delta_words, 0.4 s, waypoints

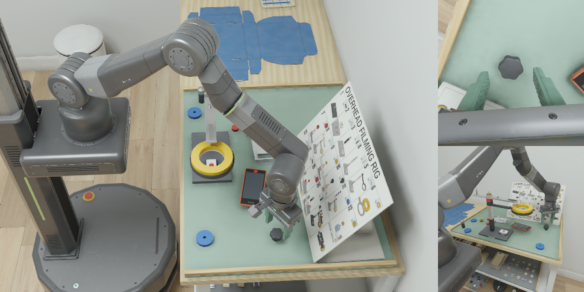R 149 1217 782, 0 100 0, -63 0 78, 57. Base. Camera 1285, -1 75 66, 100 1 0

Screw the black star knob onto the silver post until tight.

R down 35 tipaway 0 B500500500
